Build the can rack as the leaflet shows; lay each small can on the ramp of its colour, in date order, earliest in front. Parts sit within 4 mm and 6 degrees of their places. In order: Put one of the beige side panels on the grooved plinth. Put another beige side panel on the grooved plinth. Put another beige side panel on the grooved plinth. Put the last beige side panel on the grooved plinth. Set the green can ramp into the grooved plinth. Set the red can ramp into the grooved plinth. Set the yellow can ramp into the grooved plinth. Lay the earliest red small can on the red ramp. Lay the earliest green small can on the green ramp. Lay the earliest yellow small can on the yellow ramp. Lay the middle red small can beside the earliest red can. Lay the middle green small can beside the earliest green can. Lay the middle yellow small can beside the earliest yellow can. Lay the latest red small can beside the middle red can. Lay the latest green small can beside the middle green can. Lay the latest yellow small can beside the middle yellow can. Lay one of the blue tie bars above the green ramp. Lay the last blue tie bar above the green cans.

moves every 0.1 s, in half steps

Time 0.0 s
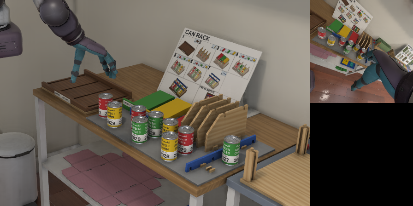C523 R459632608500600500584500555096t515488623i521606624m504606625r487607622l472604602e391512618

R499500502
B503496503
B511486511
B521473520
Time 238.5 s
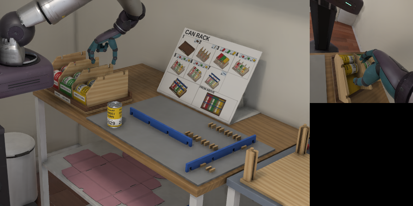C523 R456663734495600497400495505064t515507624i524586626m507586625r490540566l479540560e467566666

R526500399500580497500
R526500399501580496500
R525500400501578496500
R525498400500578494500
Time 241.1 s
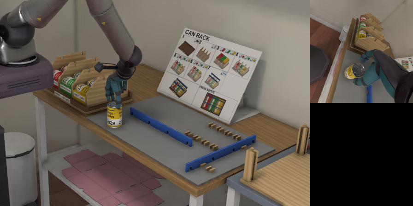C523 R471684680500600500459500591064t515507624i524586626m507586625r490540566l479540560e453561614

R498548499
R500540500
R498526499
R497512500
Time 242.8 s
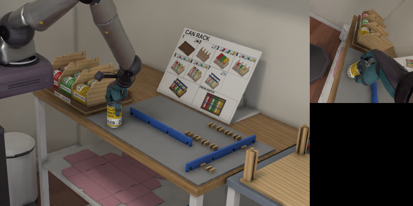C523 R471690680500600500459500591047t515515624i524578625m506578625r490540562l479540556e457567614

R498430499r500500497l500500498
R499412502
R508404515504494495500t501518497r500501497l500501498
R519414530507486492500
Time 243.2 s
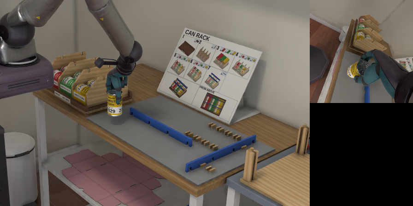C523 R471677681501600501459500591047t516515624i523578625m506577625r490540559l479540554e450557615

R538448557515472486500
R557486578520462480500t500518497r499501499l500501498
R568514593524456478500
R572526597525454477500
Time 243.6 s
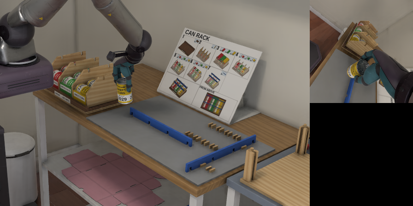C523 R480672693509599512441496581047t515515624i523578625m506577625r490542557l478542551e454561617

R571528598527454475500r500501499
R571528598525454474500
R571528598525454474500
R569528594525454474500
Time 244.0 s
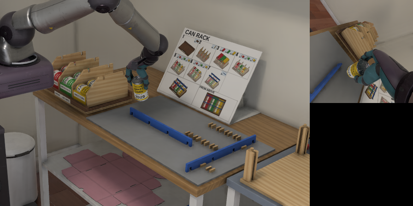C523 R494677711518594530421495561047t515515624i523578625m506577625r490542556l478542551e468577623

R561538579528458474500
R548548560533466473500
R525560527534478476500
R504562495531490482500
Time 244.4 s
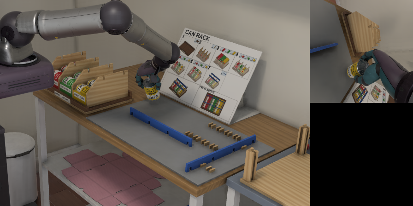C523 R503684723522583551409499541047t515515624i523578625m506577625r490542556l478542551e475594627

R489554470512498492500
R483542462493500502500
R482534463475500510500
R483540467466500515500
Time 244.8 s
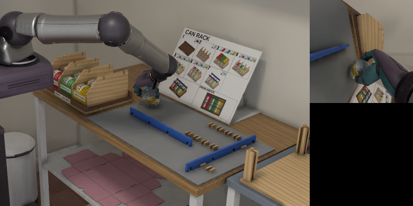C523 R501692718522582552408500540047t514515624i523577625m506577625r490542556l478542551e474599623

R488540477460500516500
R492530485456500517500
R495516496449500522500
R499506504442502524500
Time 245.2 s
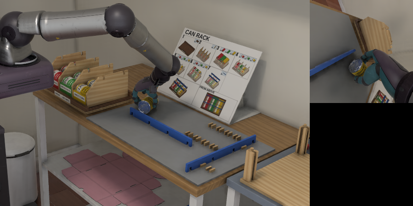C523 R499699714512594530408499540048t514514624i523577625m506577625r490542556l478542551e477595635

R502500510439500524500
R502500510439500524500t504519498i499492499r500501500
R501500508448500521500
R500500506459500517500
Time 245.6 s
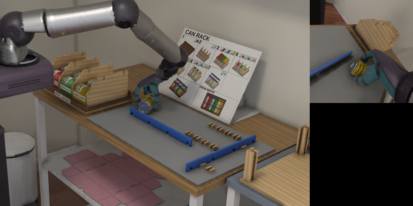C523 R499699714498600497408499540049t514514624i523577625m506577625r490543556l478542551e479595656

R500500503474500509500
hold
hold
hold
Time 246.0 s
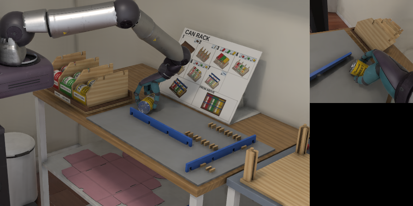C523 R500699714494599486408500540049t515514625i523578625m506577625r490543556l478542551e479597663

R497480497t502523496i500490498
R497458497t502530493i499486497m500486496
R498424499t502531493
R498400499i499485498m500485496
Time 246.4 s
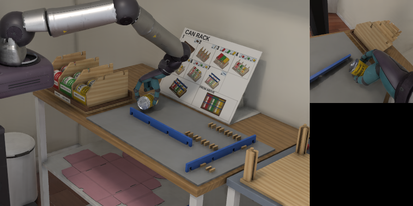C523 R499693714494599485408500540048t515514624i523577625m506577625r490543556l478542551e478593662

R497380500
R495370503502498501500
R485370511503488503500i499485497
R475378520503478503500
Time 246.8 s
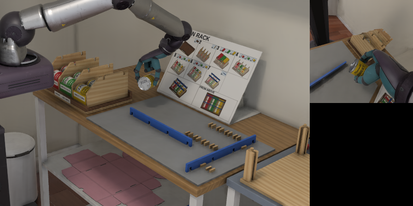C523 R499672715494599486408500538048t515514625i523577625m507577625r490543556l478542551e475580660

R457406537505460504500
R444436550506448505500
R435468557506438508500
R433488559506436508500
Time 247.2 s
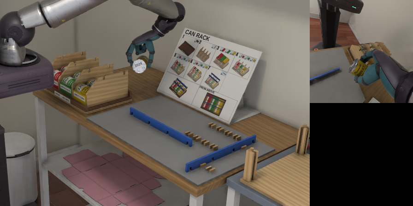C523 R491659722495599488401496511048t515514625i523577625m507577625r490543556l478542551e472574666

R431498559509434508500
R432502558509434508500
R432502558509434508500
R433504559508436507500
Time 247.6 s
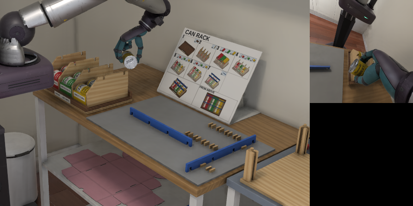C523 R479659733495599491405492471048t515514625i523577625m507577625r490543556l478542551e470576677

R433504559508436507500
R436504556508440507500
R449512541506454505500
R468520525506470502500
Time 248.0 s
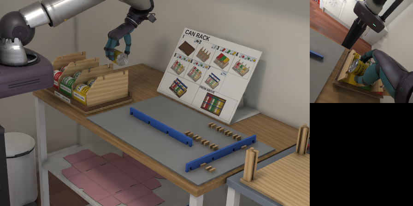C523 R468661743494600493421491439048t515514625i523577625m507577625r490543556l478542551e466578689

R485518508
hold
R498502499t503531492
hold
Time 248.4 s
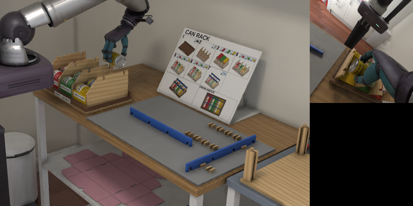C523 R467663744494600494425491435048t515514625i523577625m507577625r490543556l478542551e466580691

hold
hold
hold
R501496496
R500496494
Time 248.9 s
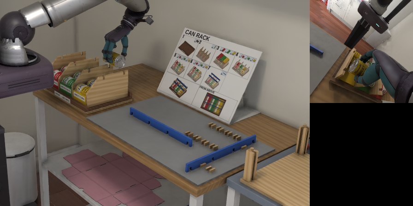C523 R467664744494600494425492435048t515514624i523577625m507577625r490543556l478542551e466580691

hold
hold
R500498497
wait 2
R497514497502498501500
R497534497503496503500
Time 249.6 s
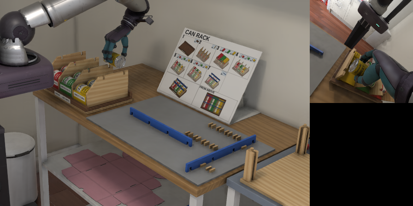C523 R467664744494600495425492435048t515514624i523577625m507577625r490543556l478542551e466580691

R497558497
R498570499
R498576499
R498576496
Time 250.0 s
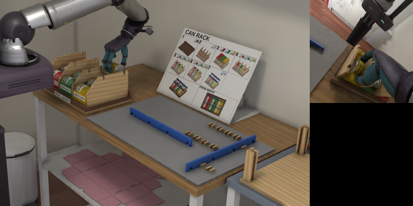C523 R466675744492600495426491433048t516515624i523577625m507577625r490543556l478542551e468586693

R498564496
R500550497
R498536499
R498528499
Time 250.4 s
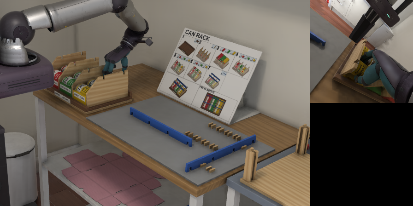C523 R466686744492600495426491433048t516515624i523577625m507577625r490543556l478542551e468592695

R498516499
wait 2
Rt502523496i499488498m500488497
R500500497t500508499i500496499m500496499
R500498497t500499500i500501500m500501500
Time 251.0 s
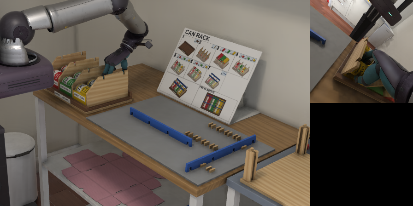C523 R466688744493600496426491433049t516514624i523578625m507578625r490543556l478542551e468594695

R500496497t500497500i500503500m500503500
R498490496t500495500i500505500m500505500
R495482493t500493500i500508500m500508500r500498503l500498504
R491478489t500496500i500505500m499505500r500497504l500499503
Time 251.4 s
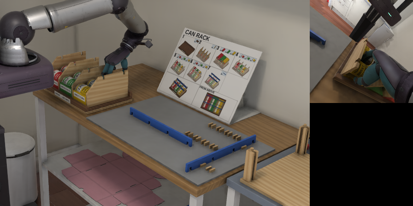C523 R466687744493600495426491433059t516509624i523583625m507583625r490542557l478541552e468593695

R489476488i500502500r500498506l501498506
R489468491t500501500l501499504
R491458492l500500503
R494442495r500500502l500500502
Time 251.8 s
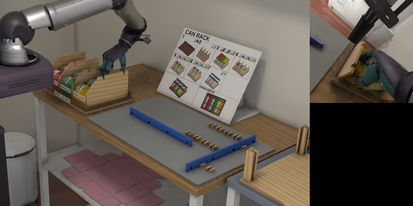C523 R465681743493600496426492433063t516508624i523586625m506586625r490540563l478539557e468588692

R498432496r500500502
R500434497r500500502
R500448497r500500502l501500501
R497468497
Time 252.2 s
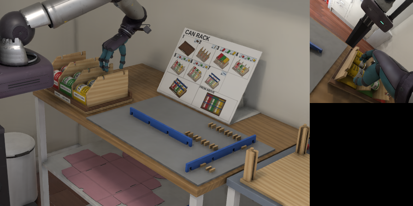C523 R464671742493600496426492433063t516508624i523586625m506586625r490540565l479539559e467582690

hold
hold
hold
R505488491500508500500t499506500i500494500m500494500e508502488
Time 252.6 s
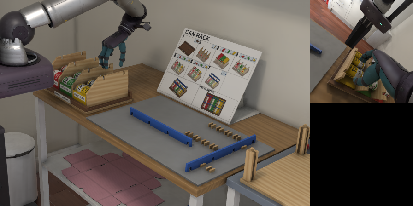C523 R464669742493600496426491433063t515508624i523585625m506586625r490540566l479539559e467581690

R514478483499520502500t499512500i500488500m500488500
R529478467500542503500t500512500i500488500m500488500
R542488451500562503500t500511500i500488500m500488500
R551496438502578504500t500510500i500489500m500489500
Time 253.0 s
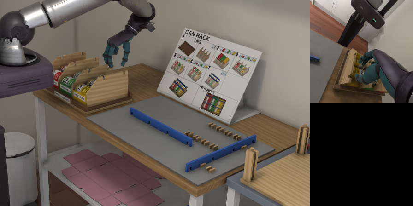C523 R469666737491600497411490455034t515522624i524570625m506571626r490540566l479539559e470579682

R555498434500586506500t500509500i500495500m500495500
R557498430500590506500t500503500i500496500m500495500
R557498430500590506500i500499500m500499500
R557498430500590506500t500505498i500495499m500495498
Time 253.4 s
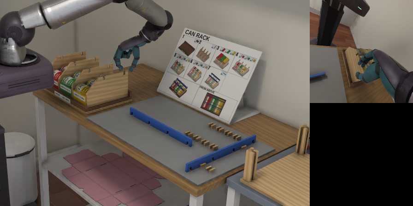C523 R479666726488599503401487507023t515527624i524565625m506565625r490540566l479539559e473576663

R554498431500590506500t500502500i500499500m500499500
R553500432500590506500t501506499i500497499m500497499r500500499
R555500434499590504500t501510498i499495499m500495499r500500497l500500497
R555498434499588504500t500499500i500501500m500501500r500500501l500500501
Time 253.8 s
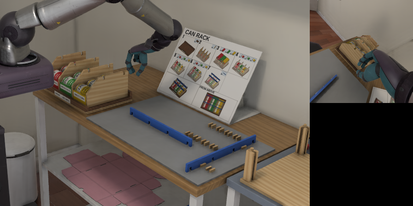C523 R489666714488599510419485557010t516536623i523560624m506560624r490540564l479539558e471572644

R556498432498588506500l500500501
R555498434499588507500r500500502
R555500434498590506500t500497501
R555500434496590507500
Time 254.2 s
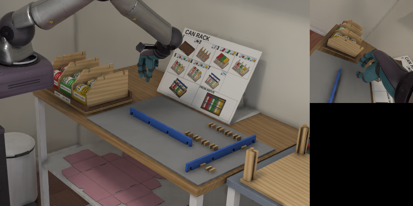C523 R499666703490599514460483590020t515529624i524564625m506564625r490540566l479539560e465568629

R553498432496590507500
R553498432496588507500
R555498434496588507500
R553498435495588509500
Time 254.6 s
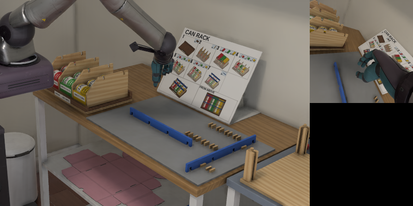C523 R509666691493598516513485598020t515529624i524564625m506564625r490540566l479539560e458563620

R553498435495590509500
R553498435495590509500
R553500435494588510500
R551498438494584510500
